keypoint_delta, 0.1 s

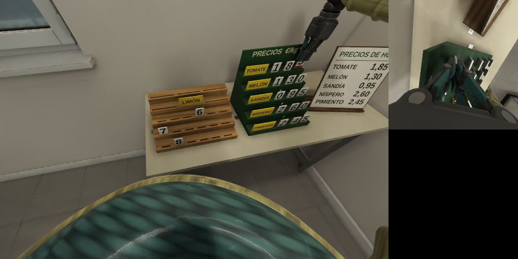R 522 337 689, 0 100 0, 21 -1 -98, 4. Base. Head 18 53. Camera 601, 0 80 60, 100 0 0

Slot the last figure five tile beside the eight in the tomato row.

R500500500500499496498500505 B500500500 E500500
